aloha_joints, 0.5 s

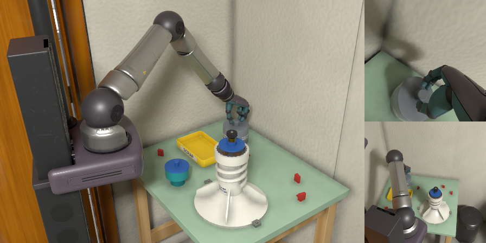R joints -38 65 -5 74 -59 13 80, 620 349 739, 1 -1 -100, 98 20 0, 32, tips 15 21 124, 23 68 125, 6 69 125, -10 43 56, -22 41 51. Torso joints 646. Base. Camera -4 -1044 1577, 24 84 -48, 96 -29 -4
[-0.659, 1.131, -0.085, 1.296, -1.025, 0.225, 1.392, 0.34, 0.015, 0.021, 0.124, 0.023, 0.068, 0.125, 0.006, 0.069, 0.125, -0.010, 0.043, 0.056, -0.022, 0.041, 0.051, 0.646, 0.000, 0.000, 0.000]

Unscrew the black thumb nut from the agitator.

[-0.610, 0.801, -0.099, 1.647, -1.086, 0.165, 1.379, 0.49, 0.015, 0.015, 0.124, 0.023, 0.077, 0.125, 0.006, 0.078, 0.126, -0.010, 0.041, 0.064, -0.022, 0.039, 0.058, 0.647, 0.000, 0.000, 0.000]
